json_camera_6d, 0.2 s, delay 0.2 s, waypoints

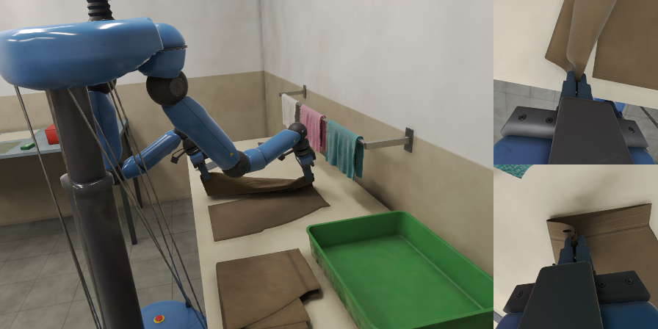R 260 50 1527, 28 79 54, 21 50 -84, 8. L -170 48 1525, 35 81 47, 20 42 -88, 7. Base. Camera 702, -7 -93 -36
{"right": {"position": [0.260, 0.050, 1.527], "rotation": [0.936, -0.351, 0.024, 0.208, 0.495, -0.844], "gripper": 0.008}, "left": {"position": [-0.170, 0.048, 1.525], "rotation": [0.917, -0.398, 0.013, 0.196, 0.423, -0.885], "gripper": 0.007}, "base": [0.000, 0.000, 0.000]}

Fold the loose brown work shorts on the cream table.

{"right": {"position": [0.255, 0.041, 1.553], "rotation": [0.937, -0.348, 0.025, 0.207, 0.497, -0.843], "gripper": 0.005}, "left": {"position": [-0.170, 0.048, 1.526], "rotation": [0.918, -0.397, 0.014, 0.196, 0.421, -0.885], "gripper": 0.008}, "base": [-0.015, -0.021, 0.000]}
